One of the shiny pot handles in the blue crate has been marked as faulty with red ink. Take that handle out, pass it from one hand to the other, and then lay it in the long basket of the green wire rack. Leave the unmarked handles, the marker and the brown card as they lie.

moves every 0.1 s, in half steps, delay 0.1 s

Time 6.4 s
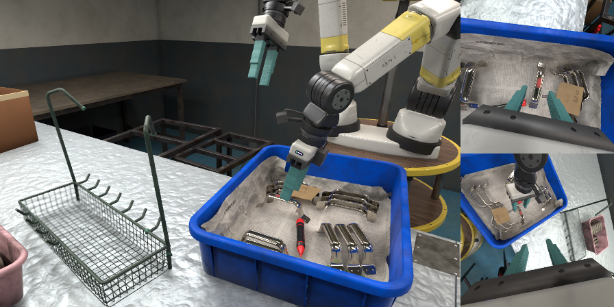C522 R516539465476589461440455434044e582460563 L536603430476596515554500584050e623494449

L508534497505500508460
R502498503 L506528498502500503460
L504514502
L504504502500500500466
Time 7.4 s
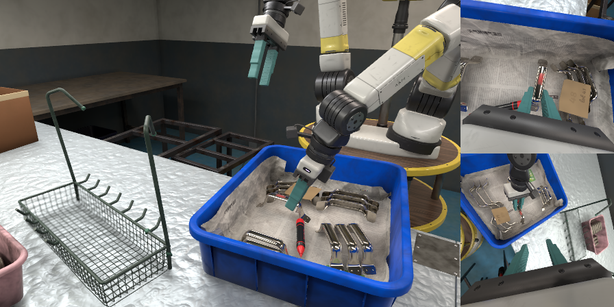C522 R516539466476589462440455434044e582460563 L537609430471594519554500584021e628498443

L501404502
L498392504503504498500
L492392510507508496500
L484398515509514492500
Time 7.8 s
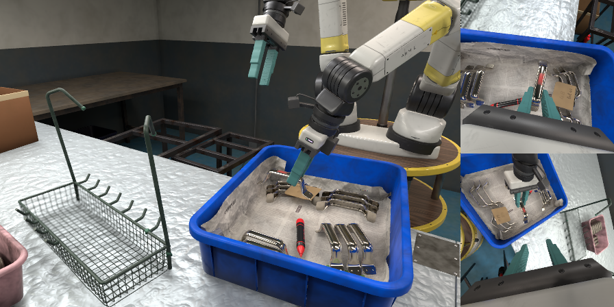C522 R516539466476589462440455434044e582460563 L537590430472594520555499583021e631491448

L480406520511520491500
L480432520512520492500
L486462516510514494500
R503498501 L494484509
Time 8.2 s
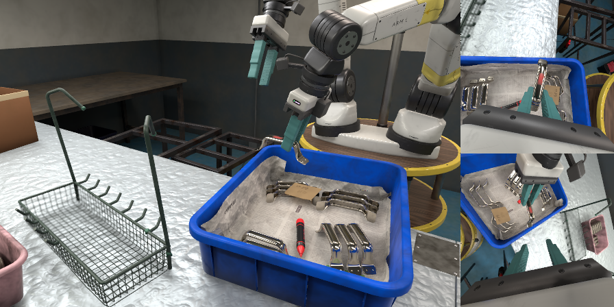C522 R516539466476589462440455434044e582460563 L533570434481594530565490575021e625492450

L500496504502502499500
hold
hold
hold
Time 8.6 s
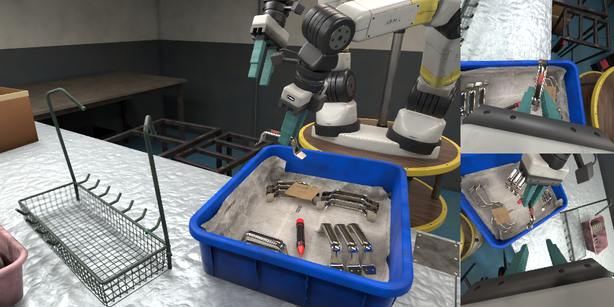C522 R516539466476589462440455434044e582460563 L532568435483593533567486573021e623494450

hold
L501498502
hold
L501500502
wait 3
R506508491
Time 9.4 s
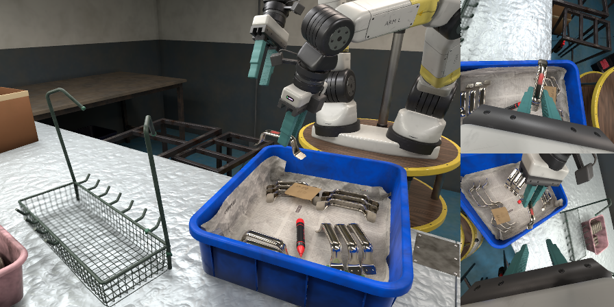C522 R516539466476589462440455434044e582460563 L532569435483593533567486573021e623494450

R510520479
R518534462
R524546449
R529554441
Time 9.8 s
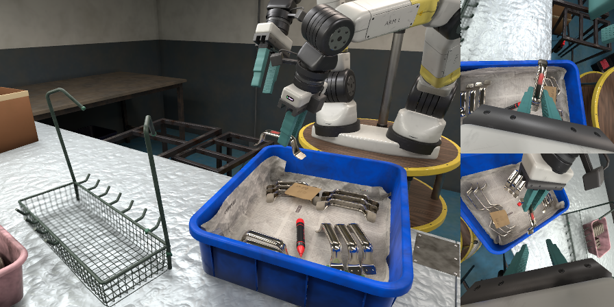C522 R519544459476589462440455434044e580461560 L532569435483593532567487573021e623494450

R529558438499498498500
R524560442
R517558449500500500500
R508552461
